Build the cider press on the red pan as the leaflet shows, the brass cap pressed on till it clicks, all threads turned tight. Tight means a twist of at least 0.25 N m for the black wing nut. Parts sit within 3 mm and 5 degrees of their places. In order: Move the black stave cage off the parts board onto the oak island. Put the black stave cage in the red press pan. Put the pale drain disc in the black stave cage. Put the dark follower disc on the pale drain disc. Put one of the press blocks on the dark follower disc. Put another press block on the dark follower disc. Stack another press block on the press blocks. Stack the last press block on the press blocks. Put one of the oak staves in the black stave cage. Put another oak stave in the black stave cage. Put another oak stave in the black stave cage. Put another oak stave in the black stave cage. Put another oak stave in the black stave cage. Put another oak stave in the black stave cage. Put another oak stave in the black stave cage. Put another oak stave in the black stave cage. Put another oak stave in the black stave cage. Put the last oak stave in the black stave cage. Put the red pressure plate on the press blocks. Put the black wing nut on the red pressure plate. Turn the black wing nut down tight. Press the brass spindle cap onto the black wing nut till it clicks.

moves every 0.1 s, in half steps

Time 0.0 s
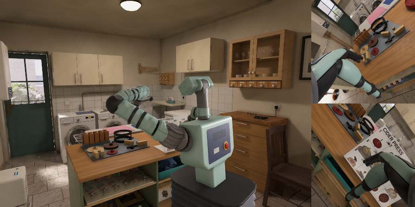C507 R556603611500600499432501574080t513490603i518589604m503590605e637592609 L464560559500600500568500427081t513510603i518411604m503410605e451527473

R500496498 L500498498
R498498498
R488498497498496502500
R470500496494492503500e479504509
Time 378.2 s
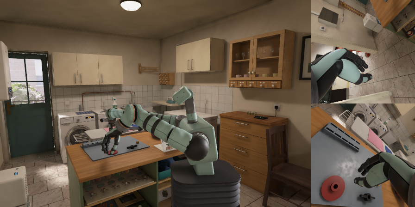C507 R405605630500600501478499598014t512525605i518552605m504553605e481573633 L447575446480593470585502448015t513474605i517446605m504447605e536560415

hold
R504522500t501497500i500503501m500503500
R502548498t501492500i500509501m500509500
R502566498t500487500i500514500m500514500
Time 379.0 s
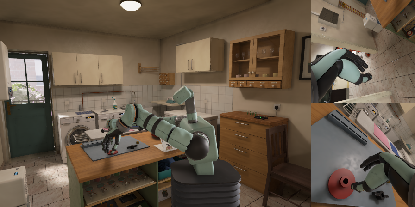C507 R406629629500600500478500598044t513511605i518568606m504568606e481585634 L447575447480593470585502448015t513474605i517446605m504447605e536560415

R504544499
R504522500
hold
hold
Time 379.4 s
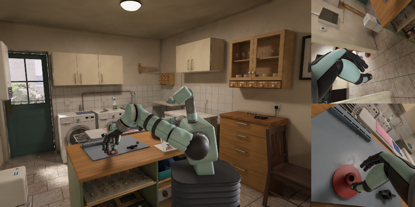C507 R406635629500600500478500598045t513511605i518569606m504568606e482588634 L447575447480593470585502448015t513474605i517446605m504447605e536560415

hold
hold
R502498500
R502510500
R502530500
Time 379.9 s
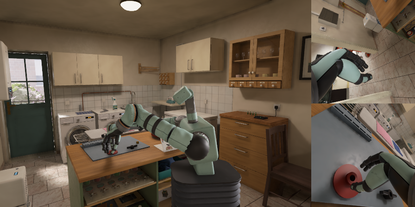C507 R406637629500600500478500598045t513511605i518569606m504568606e482589634 L447575447480593470585502448015t513474605i517446605m504447605e536560415

R502542500
R502540502
R504526502
R504508500
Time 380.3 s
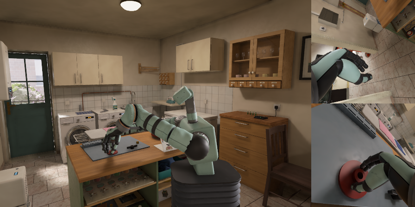C507 R406645629500600500478500598045t513511605i518569606m504568605e482593633 L447575447480593470585502448015t513474605i517446605m504447605e536560415

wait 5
R502498500
hold
hold
Rt500504500i500497500m500497500
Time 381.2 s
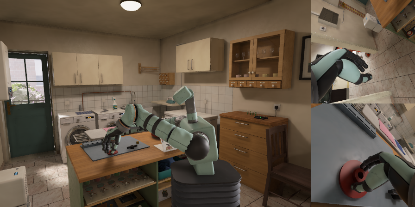C507 R406645629500600500478500598045t513511605i518569606m504568605e482593633 L447575447480593470585502448015t513474605i517446605m504447605e536560415

Rt500509500i500492500m500491500
Rt500511500i500488500m500488500
Rt500503499i500498499m500499499
R502498500t501511498i499494499m500498499
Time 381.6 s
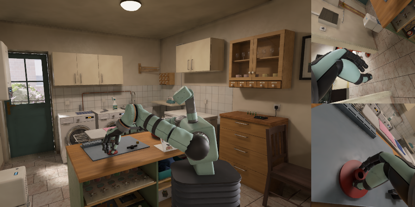C507 R406645629500600500478500598030t513518605i518561605m504561605e482593632 L447575447480593470585502448015t513474605i517446605m504447605e536560415

Rt501518495i499491497m500496498
R504492502t502521494i499488497m500494498
R504468502 L507496505
R502436502t502521494i500486497m500492498 L513496508500498500500
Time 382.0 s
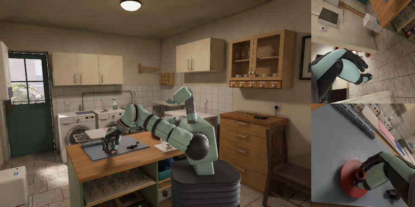C507 R406641629500600500478500598027t513521604i517561605m503560605e482592633 L448575447480593470585501448015t513474605i517446605m504447605e536560415

R504408500t502520494
R506390499 L508496501
R504382500
R504384500
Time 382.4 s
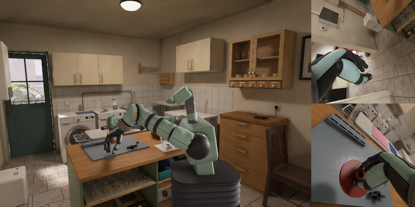C507 R406618629500600500478500598026t513521604i518560605m503560605e481582634 L449575447481593470586502449015t513474605i517446605m504447605e537560414

R513386512500502500500
R527394526500506500500
R547414544500512500500e524442533
R563436564500516500500e544436554
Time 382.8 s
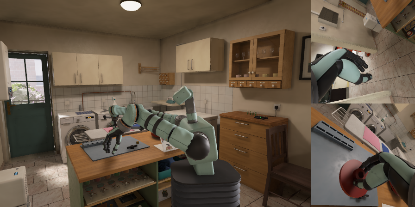C507 R413599636499600500484500599026t513521604i518560605m503559605e485570639 L448575447481594470586501449015t513474605i517446605m504447605e537560414

R573460576500518500500e553438561
R579478580500520498500e561446560 Le492504501
R578486582498522498500e566452553
R576488582498522498500e566466549
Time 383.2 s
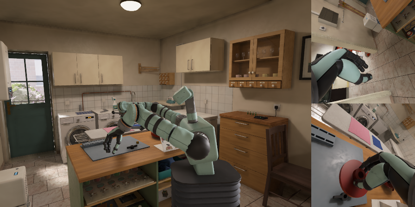C507 R429594654499600500499500600026t513521604i518560605m503560605e499557653 L449575448481594470586501449015t513474605i517446605m504447605e536560414

R578488582500522498500e563482546
R578486582500522498500e561490542
R579486580500522498500
R579486580500522498500
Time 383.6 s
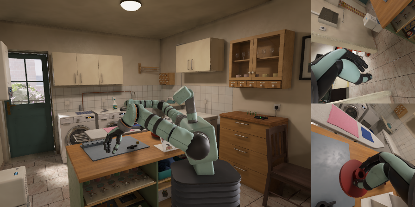C507 R446592672499600500515500599026t513521604i518560605m503560605e514554663 L449575448481593470586501449015t513474605i517446605m504447605e536560414

R579486580500520500500
R578486582500520500500
R579486580500522498500
R579486580500522498500
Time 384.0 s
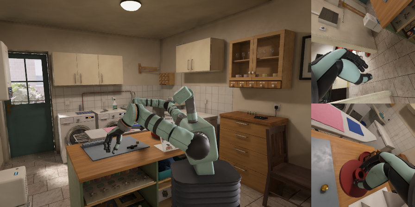C507 R462590690499600500531501595026t513521604i518560605m503560605e529555670 L449575448481593470586501449015t513474605i517446605m504447605e536560414

R577486578500520498500
R577486578502520498500
R577486578502522500500
R577484580500522500500
